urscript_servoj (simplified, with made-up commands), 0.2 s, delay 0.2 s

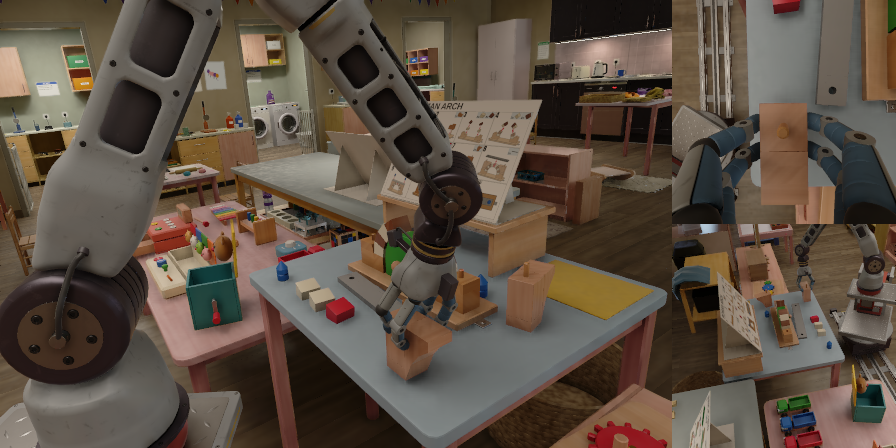R joints 76 24 123 26 43 -39, 481 -391 92, 26 18 -95, 54 -84 -1, 41, tips 18 -28 146, 18 28 146, -18 28 146, -18 -29 146. Torso joints 332. Base. Camera -126 -319 472, 95 5 -31, 2 -100 -9
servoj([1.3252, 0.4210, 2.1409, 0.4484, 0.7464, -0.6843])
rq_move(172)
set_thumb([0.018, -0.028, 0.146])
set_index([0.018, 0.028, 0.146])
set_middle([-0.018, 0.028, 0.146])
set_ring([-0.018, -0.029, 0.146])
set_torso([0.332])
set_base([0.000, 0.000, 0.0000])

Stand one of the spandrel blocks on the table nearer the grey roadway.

servoj([1.3254, 0.4308, 2.1398, 0.4499, 0.7428, -0.6867])
rq_move(202)
set_thumb([0.018, 0.000, 0.135])
set_index([0.018, -0.012, 0.128])
set_middle([-0.018, -0.012, 0.128])
set_ring([-0.018, 0.011, 0.128])
set_base([0.000, 0.000, 0.0001])
